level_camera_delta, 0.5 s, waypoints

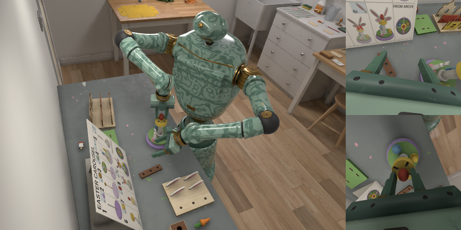R 24 852 909, 1 100 0, 100 -1 4, 34. L 9 897 745, -76 65 9, 11 0 99, 78. Base. Camera 1023, 6 68 73, 100 -10 0

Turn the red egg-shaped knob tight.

R500503501500524500480 L500500500 B500500500
